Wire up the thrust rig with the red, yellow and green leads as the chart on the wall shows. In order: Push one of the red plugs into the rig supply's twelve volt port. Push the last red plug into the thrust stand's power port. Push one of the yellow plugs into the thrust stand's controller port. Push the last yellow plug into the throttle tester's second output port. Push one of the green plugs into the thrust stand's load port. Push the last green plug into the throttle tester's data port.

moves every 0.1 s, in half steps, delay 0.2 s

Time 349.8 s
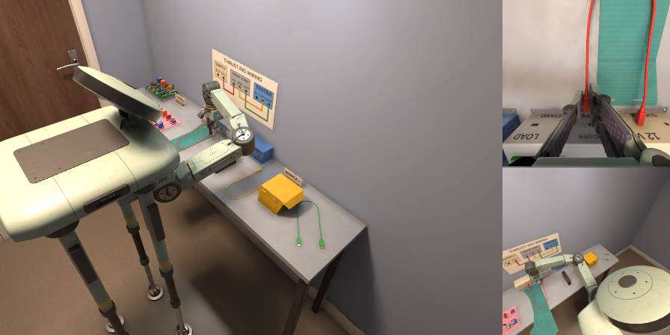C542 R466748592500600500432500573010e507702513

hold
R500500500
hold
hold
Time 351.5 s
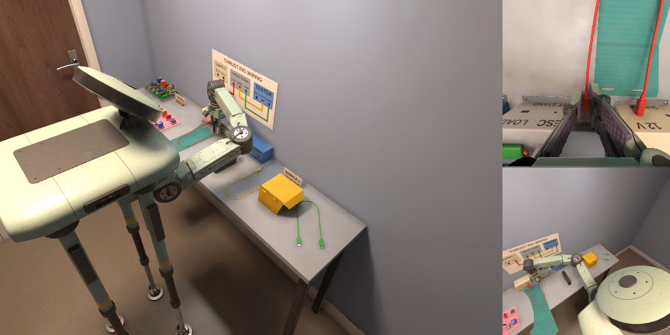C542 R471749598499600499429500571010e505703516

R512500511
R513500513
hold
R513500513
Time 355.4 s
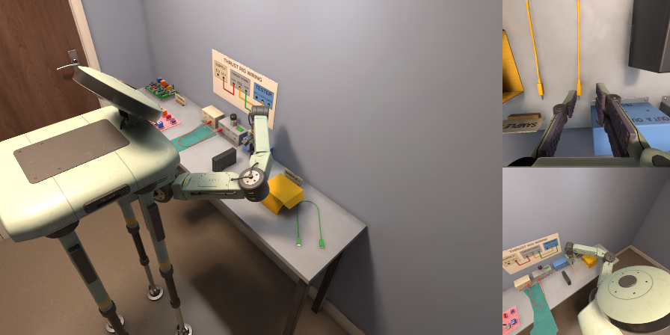C542 R523743533500600500437500577033e518697445

hold
R500500500
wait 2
R500526500500502500492
R500550500
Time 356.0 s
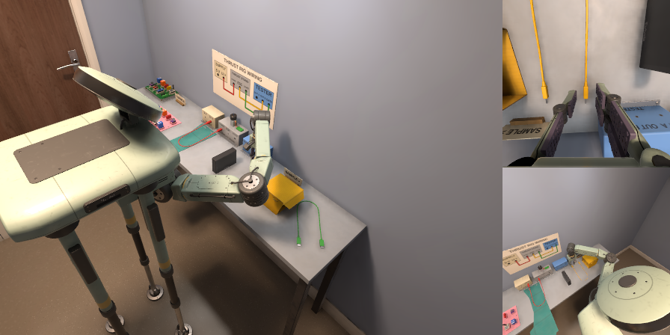C542 R525746531500600500437500578033e518699442

R500552500
R498538501
R500522500
R500508500
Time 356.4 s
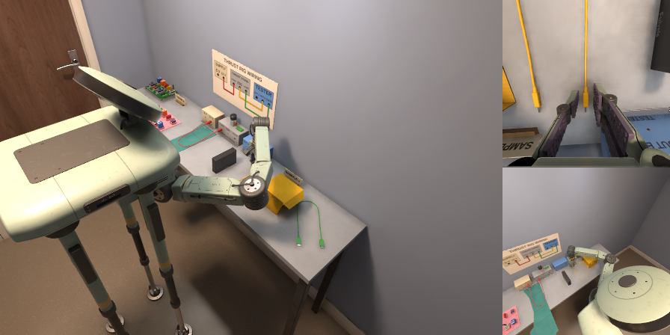C542 R524756531500600500438500578025e519704441

hold
hold
R500500500500500500475
hold
hold
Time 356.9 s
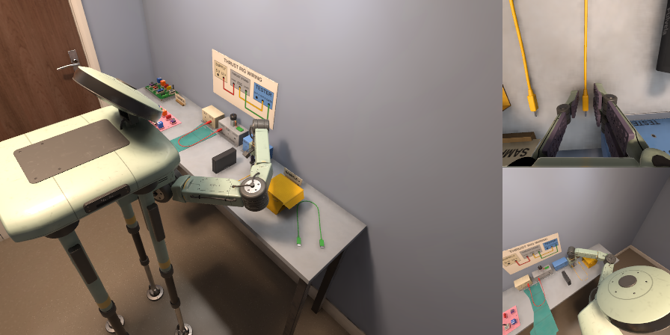C542 R524757531500600500438500578025e519704441

hold
hold
hold
hold
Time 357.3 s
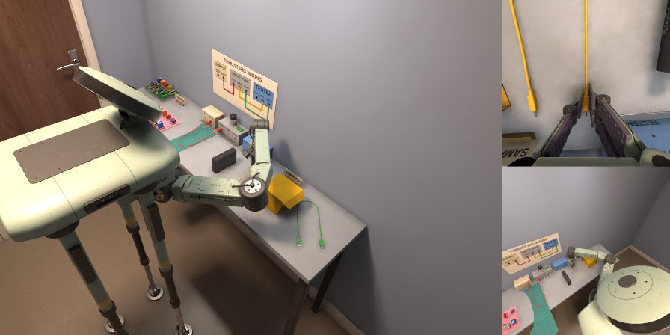C542 R524757531500600500438500578010e519704441

hold
hold
hold
R500466497
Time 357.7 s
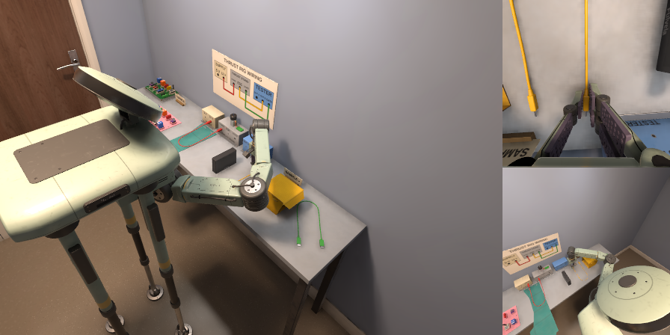C542 R524757531500600500438500578009e519704441

R500430497499500498500
R503404497505500491500
R505396496513498484500
R506390492520498473500
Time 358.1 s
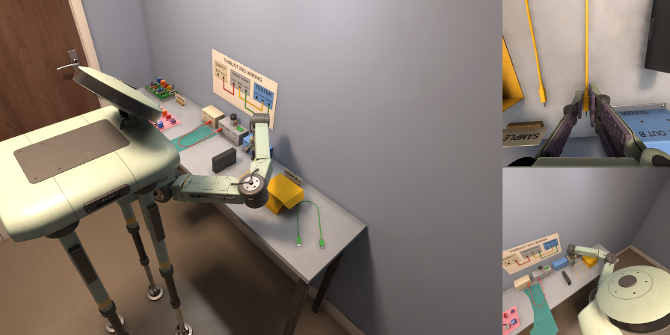C542 R525747531501600501438500578009e518701441

R508396494523500465500
R509392495525500461500
R508388494525500461500
R509388490522500464500
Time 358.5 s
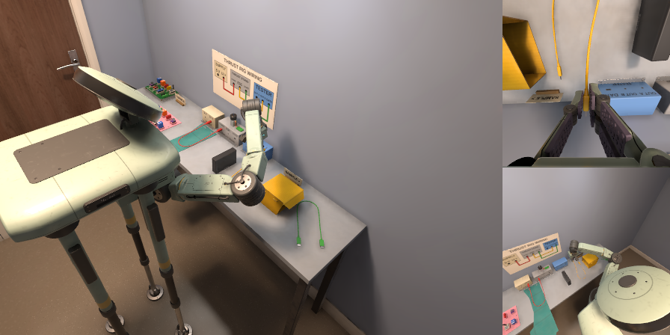C542 R526720529527594518437503578009e511688431

R513386487519500466500
R513388487514500470500
R513388487512500474500
R511390485511500475500e483478496
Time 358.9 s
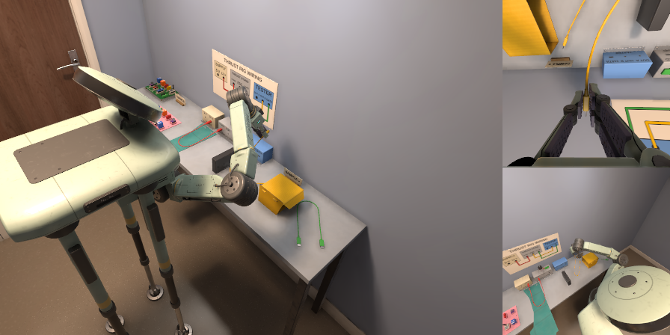C542 R529695526550581531439507579009e504681425

R510390487509500477500e499490511
R510388487509500480500e499486514
R513386487509502480500e497480515
R511386485508502478500e499480521
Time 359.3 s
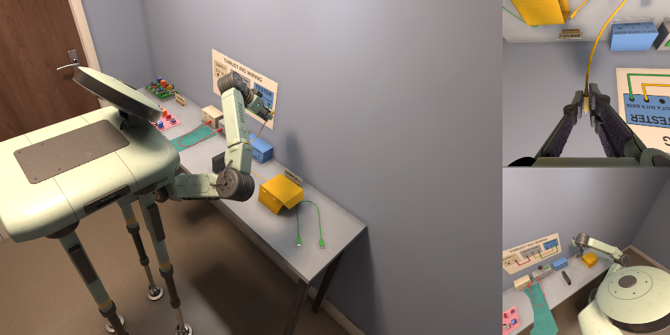C542 R531670523562569537440512579009e502677426

R510390487506500476500e502482527
R511390488506500476500e500480528
R509386490506502476500e500478534
R509386490506502476500e497472534
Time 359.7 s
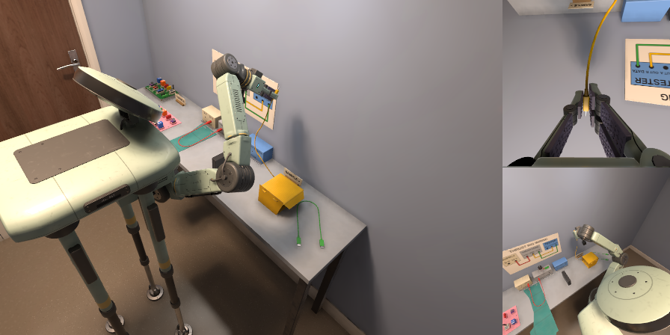C542 R533648520571557540442516580009e502674429

R506388492506502476500e494472534
R502388496509502477500e490468535
R495398507508502478500e492472540
R481424518508500478500e500484544
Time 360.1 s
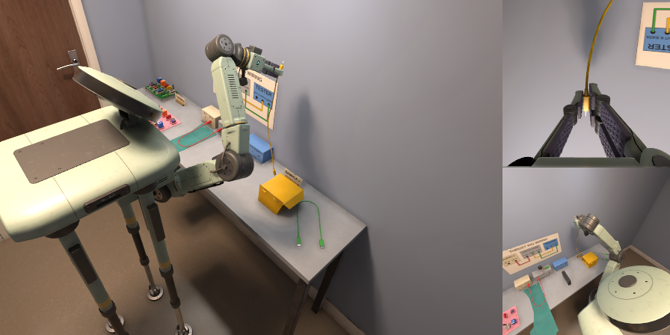C542 R534620518581541542447521582009e501666439

R472458529507498481500e509498539
R465482537508496488500e511502532
R461496540509494495500e509502529
R456500544513490503500e507502530
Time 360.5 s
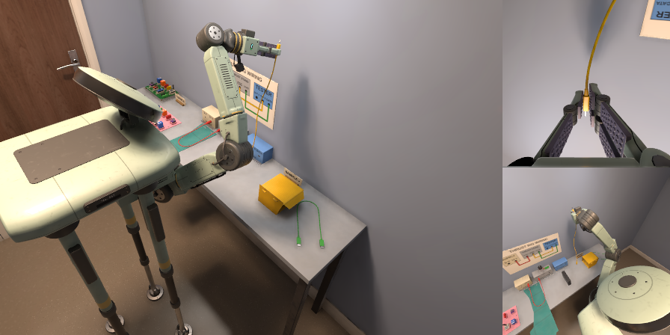C542 R529609522585529545449524582009e501664446

R448502551516484510500e508500538
R433500563517482514500e509500558
R422500575518480516500e508500579
R417500579518480516500e503502586
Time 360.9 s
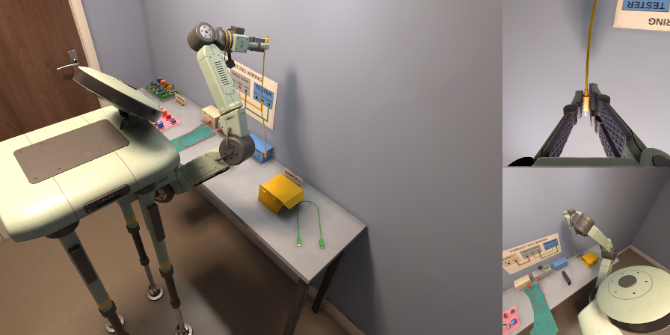C542 R519609533579527555441513580009e502664453

R421502576518480516500e498502582
R427500569517480517500e495502569
R436500561515480518500e495502556
R445500553517480520500e497508547
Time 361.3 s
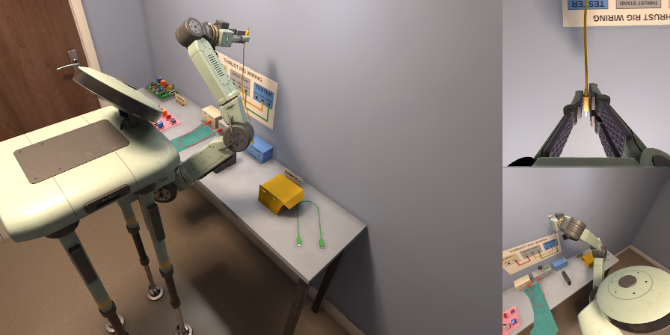C542 R501609550567527569429495571009e503664471

R455500546515480518500e501512538
R456500541514482517500e499512537
R458506537511484517500e503514534
R467532530509488514500e515528527
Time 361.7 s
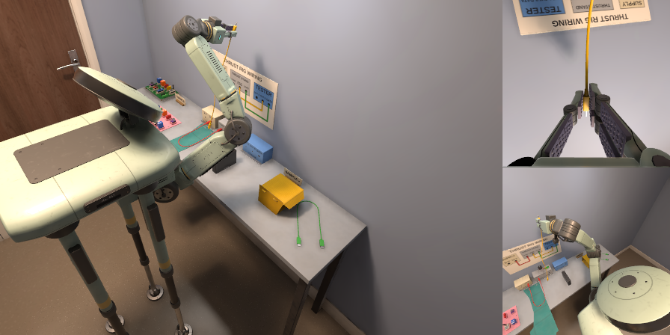C542 R489609561552527581422476558009e502665481

R478560521503490510500e527544520
R489572512498494507500e529548510
R497568503494498505500e523538502
R500542500494500502500
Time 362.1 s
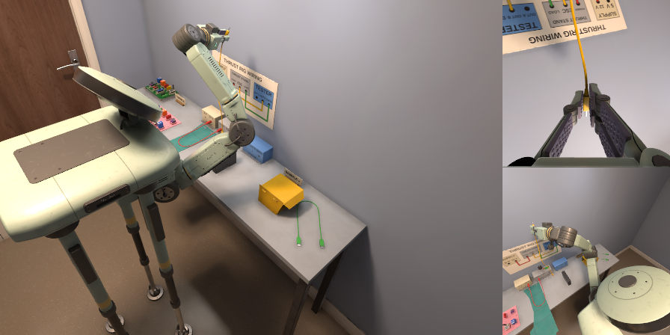C542 R483618567542527586420466550009e505671487

hold
R500500500
hold
hold
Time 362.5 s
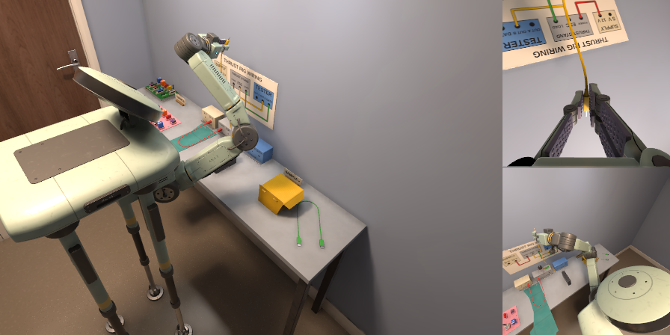C542 R483625567542530586420467550009e508676488

hold
hold
hold
hold
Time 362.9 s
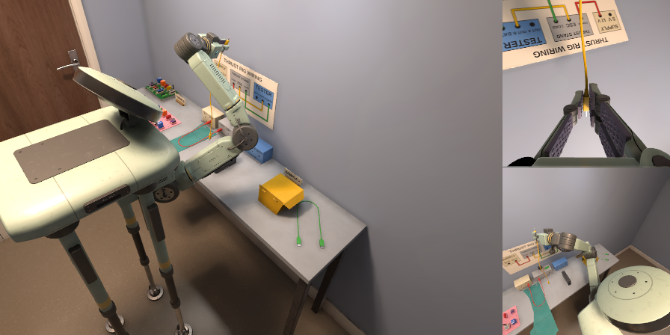C542 R483625567542530586420467550009e508676488

hold
hold
hold
hold
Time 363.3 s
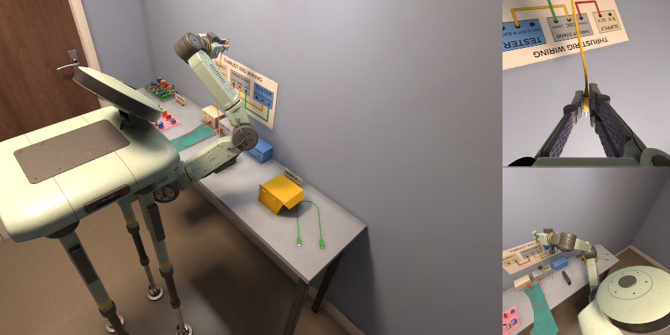C542 R483625567542530586420467550009e508676488

hold
hold
hold
hold
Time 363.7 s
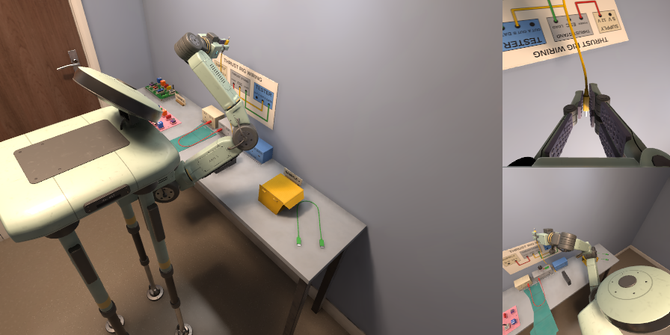C542 R483625567542530586420467550009e508676488

hold
hold
hold
hold
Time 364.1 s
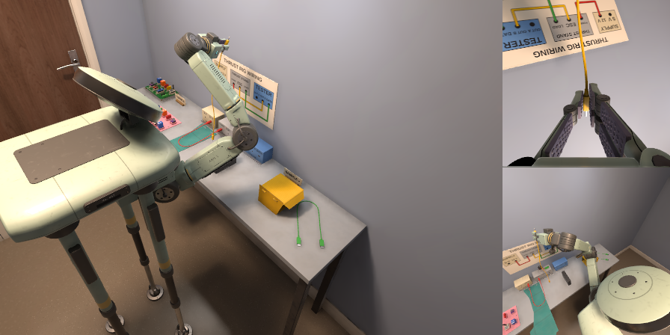C542 R483625567542530586420467550009e508676488

hold
hold
hold
hold
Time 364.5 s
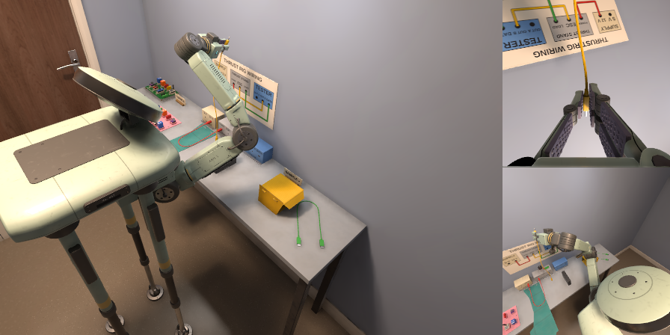C542 R483625567542530586420467550009e508676488

hold
hold
hold
hold
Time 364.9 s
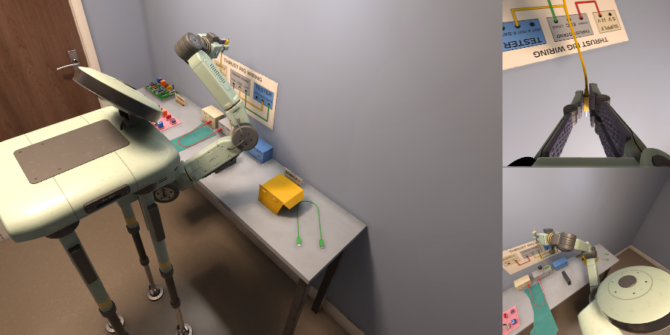C542 R483625567542530586420467550009e508676488

hold
hold
hold
hold
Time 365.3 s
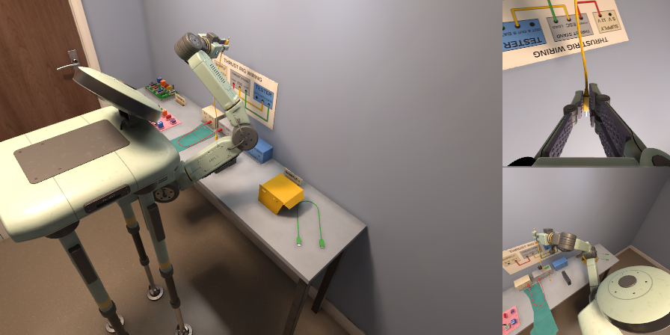C542 R483625567542530586420467550009e508676488

hold
hold
hold
hold
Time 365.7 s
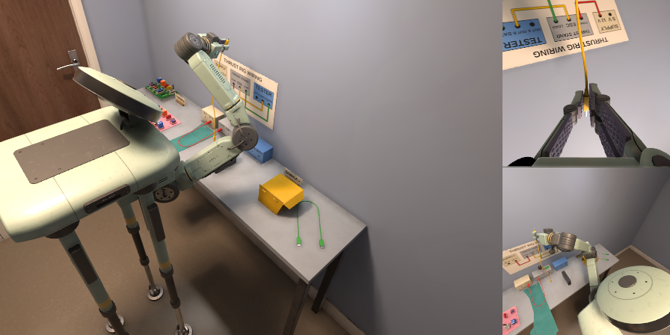C542 R483625567542530586420467550009e508676488

hold
hold
hold
hold
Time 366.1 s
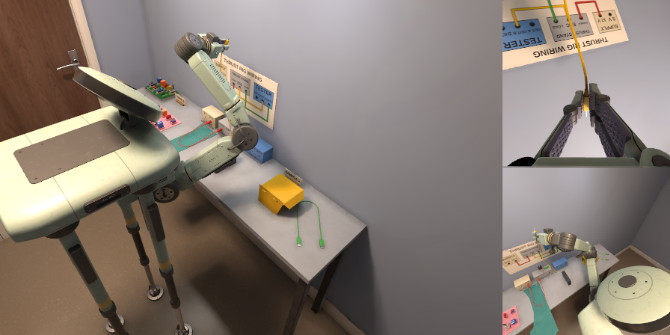C542 R483625567542530586420467550009e508676488

hold
hold
hold
hold
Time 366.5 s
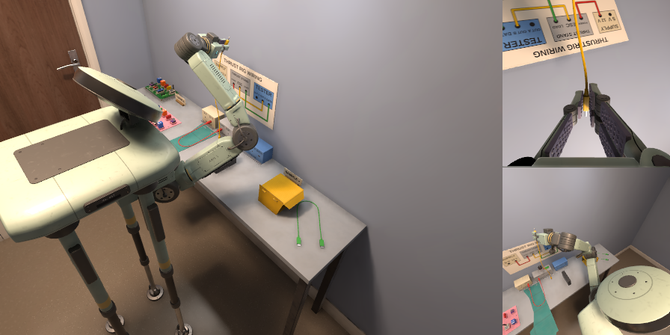C542 R483625567542530586420467550009e508676488

hold
hold
hold
hold
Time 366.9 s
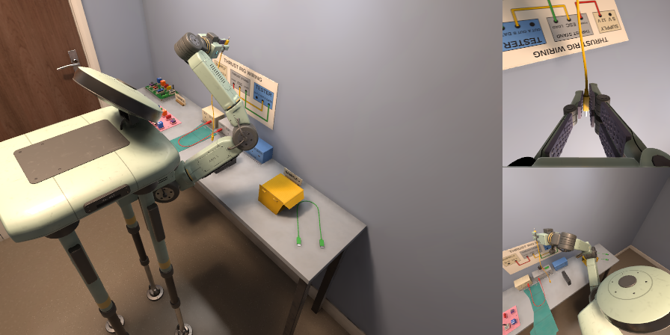C542 R483625567542530586420467550009e508676488

hold
hold
hold
hold
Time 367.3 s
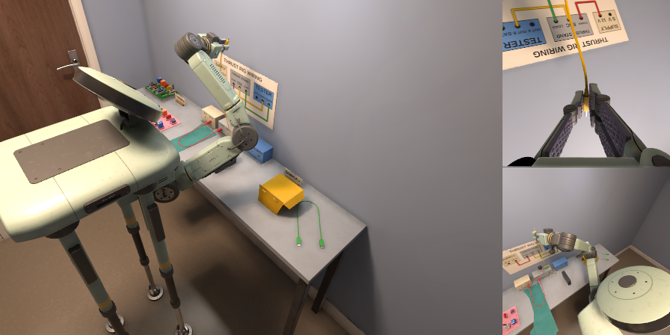C542 R483625567542530586420467550009e508676488

hold
hold
hold
hold
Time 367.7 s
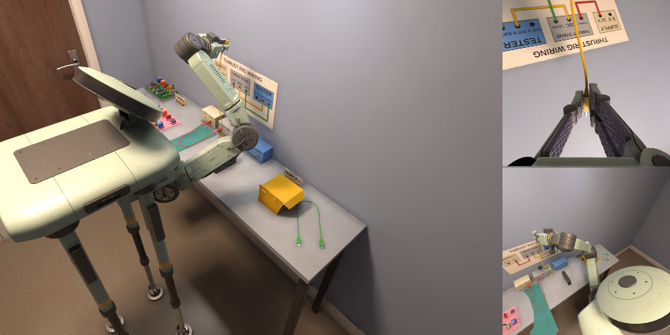C542 R483625567542530586420467550009e508676488

hold
hold
hold
hold
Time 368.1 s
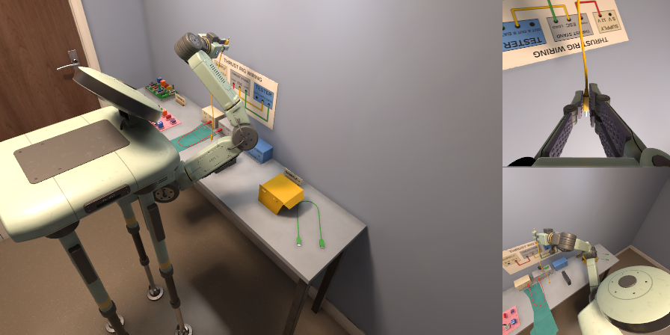C542 R483625567542530586420467550009e508676488

hold
hold
hold
hold
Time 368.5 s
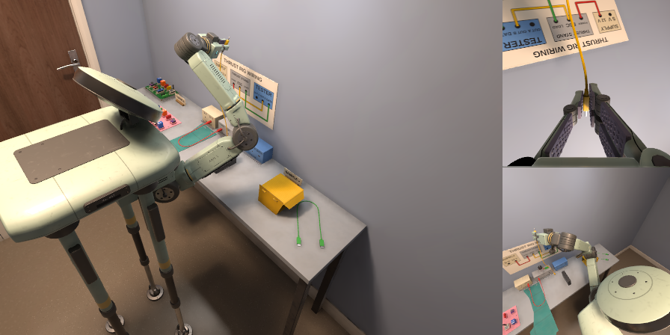C542 R483625567542530586420467550009e508676488

hold
hold
hold
hold
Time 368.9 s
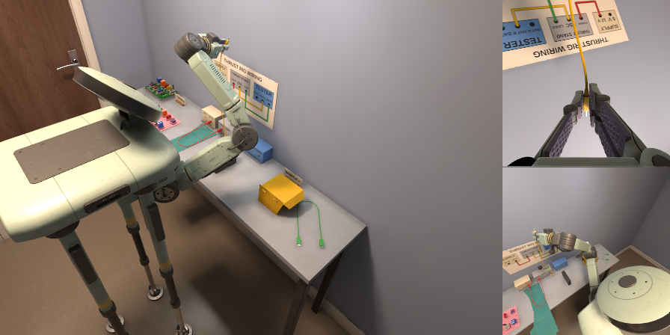C542 R483625567542530586420467550009e508676488

hold
hold
hold
hold
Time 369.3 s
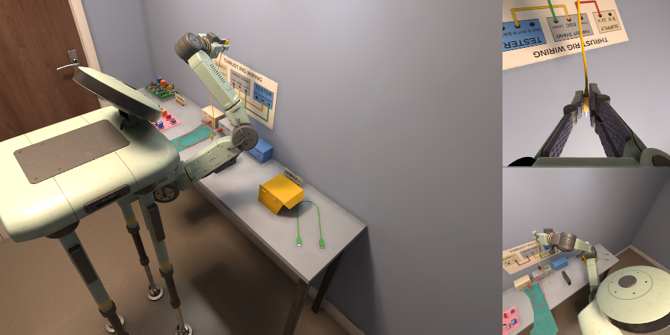C542 R483625567542530586420467550009e508676488

hold
hold
hold
hold
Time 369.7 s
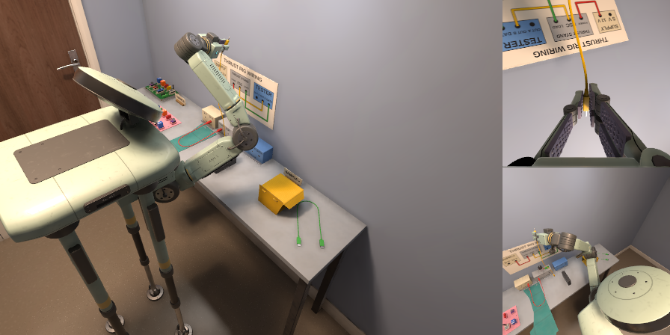C542 R483625567542530586420467550009e508676488

hold
hold
hold
hold
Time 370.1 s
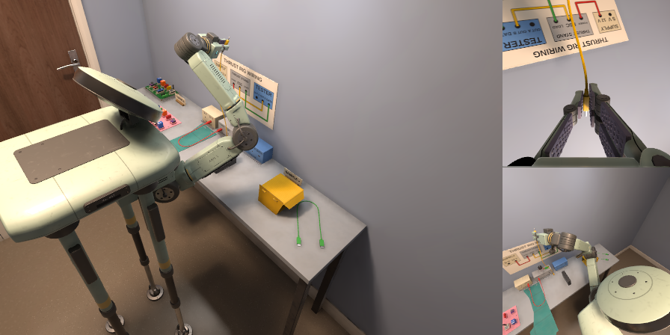C542 R483625567542530586420467550009e508676488

hold
hold
hold
hold
